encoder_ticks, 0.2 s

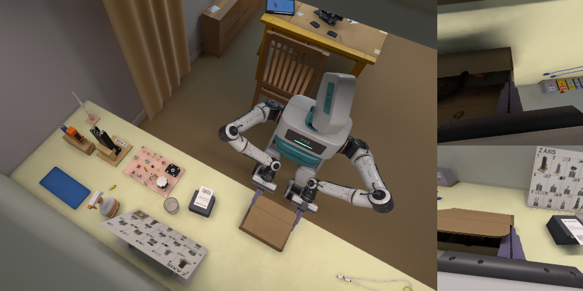R joints 107 22 -124 128 -150 82 124, 512 -81 833, 84 2 -55, 0 -100 -2, 2. L joints 115 28 -135 134 27 -77 130, 508 142 833, 84 1 -55, -3 100 -3, 2. Torso joints 231. Base. Camera 925 -66 2233, -41 -23 -89, -51 86 1
3265,2294,641,3506,346,2983,3456,2,3358,2363,513,3574,2351,1169,3524,2,231,0,0,2048

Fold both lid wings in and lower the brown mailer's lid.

3263,2292,640,3506,342,2987,3458,0,3360,2368,511,3574,2348,1173,3522,22,231,0,0,2048
